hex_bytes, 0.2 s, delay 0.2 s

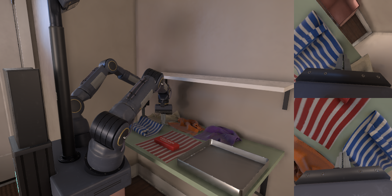R 107 431 1178, 1 100 0, -100 1 7, 2. L -29 431 1344, 0 100 0, 7 0 100, 2. Base. Camera 489, 0 22 98, 100 1 0

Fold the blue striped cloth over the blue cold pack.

87E87E73284A7C7800FCE88A7837307BB7AC802FF2800800800
